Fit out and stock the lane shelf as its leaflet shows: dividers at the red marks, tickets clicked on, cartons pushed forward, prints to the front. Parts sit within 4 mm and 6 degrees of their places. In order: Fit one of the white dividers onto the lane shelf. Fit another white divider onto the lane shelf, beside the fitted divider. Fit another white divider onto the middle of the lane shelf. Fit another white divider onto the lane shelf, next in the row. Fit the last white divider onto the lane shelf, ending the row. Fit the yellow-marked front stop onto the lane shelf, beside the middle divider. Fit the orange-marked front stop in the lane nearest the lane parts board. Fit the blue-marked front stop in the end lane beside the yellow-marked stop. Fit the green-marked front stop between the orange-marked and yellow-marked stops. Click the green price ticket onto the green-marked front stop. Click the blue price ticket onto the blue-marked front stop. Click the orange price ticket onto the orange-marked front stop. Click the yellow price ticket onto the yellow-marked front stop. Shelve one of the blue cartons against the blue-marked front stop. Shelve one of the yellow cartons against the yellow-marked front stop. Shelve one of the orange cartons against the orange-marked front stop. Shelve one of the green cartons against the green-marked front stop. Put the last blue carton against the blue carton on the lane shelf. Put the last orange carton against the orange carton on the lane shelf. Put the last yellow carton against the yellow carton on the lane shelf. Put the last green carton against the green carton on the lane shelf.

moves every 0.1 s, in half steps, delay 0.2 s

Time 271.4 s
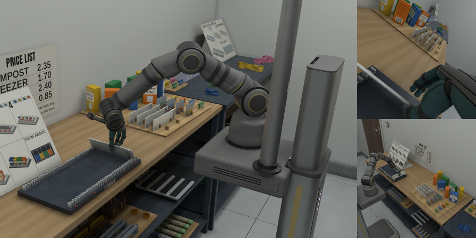C522 R454675616481598508544501590018t509523605i518555605m504554605e517583589

hold
hold
hold
hold
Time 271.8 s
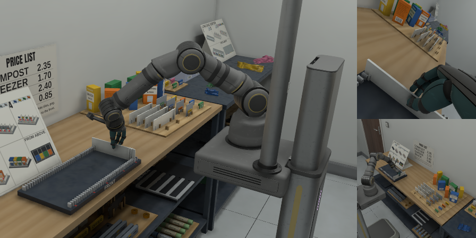C522 R454675616481598508544501590010t510531604i518555605m504554605e517583589

Rt499493500
hold
hold
Rt500498500
hold
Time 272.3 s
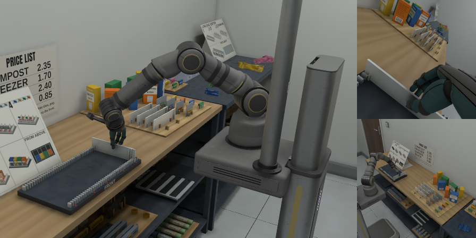C522 R454675616481598508544501590016t509526604i518555605m504554605e517583589

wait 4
R502482501
R501464503
R504438506499498497500
R507418514493496495500
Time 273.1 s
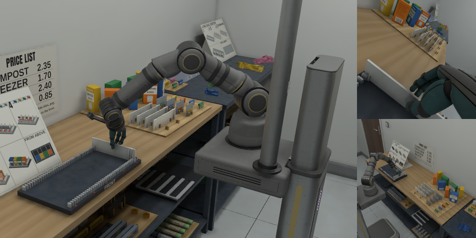C522 R454673616481598508544501590017t509525604i518555605m504554605e517582589

R514394532485492489500
R521374553477488483500
R529360569470484478500
R534354578465480476500
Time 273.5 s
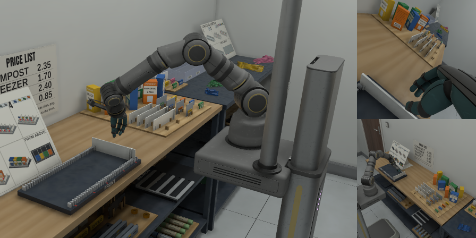C522 R456659619485599502541504591017t509525604i518555605m504554605e523573593

R541356587459474478500
R549362595454468480500
R556370602452462486500
R563376606449456491500
